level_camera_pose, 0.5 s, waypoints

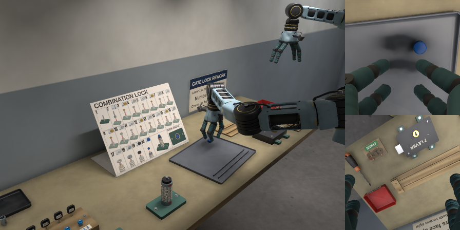R 553 281 1379, 0 100 0, -95 0 -30, 112, tips 19 -66 131, 19 66 131, -19 66 131, -19 -66 131. L 195 603 1181, 0 100 -1, 71 0 71, 30, tips 18 23 131, 19 -23 131, -19 -23 131, -19 23 131. Base. Camera 660, 1 39 92, 100 -2 0
R638570595500600500405500470112t500500500i500500500m500500500r500500500 L549651545500600499571500571030t500500500i500500500m500500500r500500500 B500500500

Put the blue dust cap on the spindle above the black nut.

L552654552500600500570500571030t501500499
